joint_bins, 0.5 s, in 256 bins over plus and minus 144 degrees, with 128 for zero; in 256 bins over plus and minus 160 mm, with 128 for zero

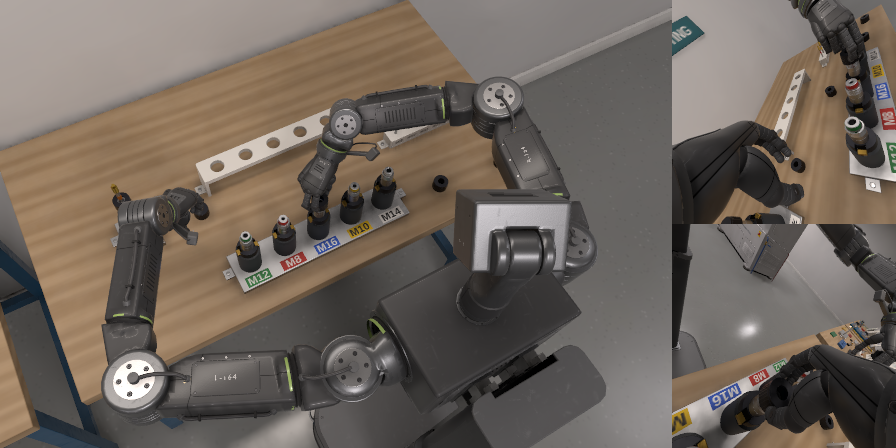R joints 94 20 -103 86 128 -57 -62, 462 47 166, -1 1 -100, -42 91 1, 30, tips 13 17 104, 20 60 106, 5 60 105, -8 36 47, -19 36 42. L joints 101 72 -103 100 106 -52 -24, 524 314 202, 0 0 -100, -70 71 0, 35, tips 12 -16 105, 20 -62 105, 6 -63 105, -8 -34 56, -18 -33 50. Torso joints 773. Base. Camera -79 367 1284, 38 -26 -89, -48 -87 5

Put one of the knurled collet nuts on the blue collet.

143 128 110 143 116 157 171 49 128 128 128 128 128 128 128 128 128 128 128 128 128 128 128 128 128 128 128 128 128 128 109 128 128 128 128 128 128 128 128 128 128 128 128 128 128 128 128 128 128 128
